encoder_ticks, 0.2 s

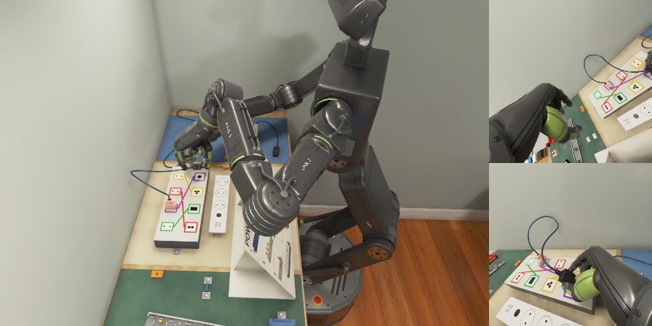R joints 40 9 -59 83 54 -37 48, 465 180 902, -27 76 -59, 94 35 1, 10, tips 15 30 124, 15 65 125, 6 45 62, -10 43 56, -22 42 51. L joints 122 83 -97 134 75 -103 59, 348 378 1123, -16 18 -97, -94 -34 9, 29, tips 15 -16 124, 15 -77 125, 6 -44 74, -9 -41 66, -21 -39 59. Torso joints 460. Base. Camera -10 941 1768, 26 -67 -70, -93 -37 1
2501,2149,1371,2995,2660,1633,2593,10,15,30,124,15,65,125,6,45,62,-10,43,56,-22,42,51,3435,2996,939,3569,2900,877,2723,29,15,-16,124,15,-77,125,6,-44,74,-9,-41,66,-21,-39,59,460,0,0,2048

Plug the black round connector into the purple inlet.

2500,2149,1371,2995,2660,1633,2593,0,20,67,106,23,27,105,6,45,62,-11,43,56,-21,41,52,3435,2996,939,3569,2900,877,2723,29,15,-16,124,15,-77,125,6,-44,75,-10,-41,66,-21,-39,59,460,0,0,2048
